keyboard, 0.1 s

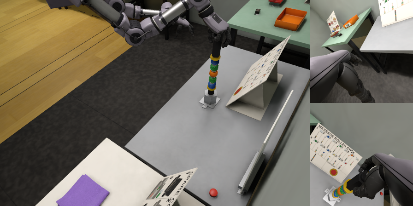R 235 597 911, 0 100 0, 84 0 -54, 45, tips 15 16 125, 23 76 125, 5 77 126, -11 41 61, -27 38 56. L 127 858 1416, 0 100 0, -98 0 -21, 96, tips 15 12 123, 26 -105 124, 5 -106 125, -16 -106 122, -40 -102 103. Base. Camera 1705, -6 73 68, 100 8 0

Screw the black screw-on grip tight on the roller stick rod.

R> w1 q11
